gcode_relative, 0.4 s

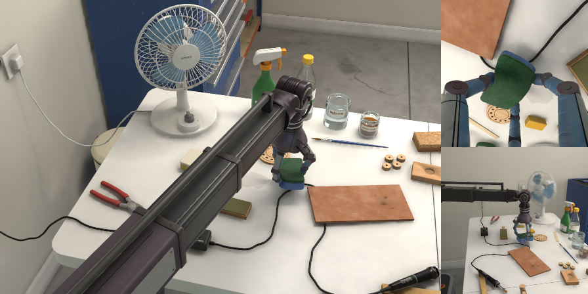R 811 -243 802, 0 0 -100, -18 98 0, 62, tips 0 -41 146, 32 20 146, -32 19 146. Camera -192 -345 1728, 73 21 -65, 25 -97 -2

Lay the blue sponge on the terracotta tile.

G91 G1 X-10.8 Y-85.1 Z0.0 A0.0 B0.0 C0.0 S47.1
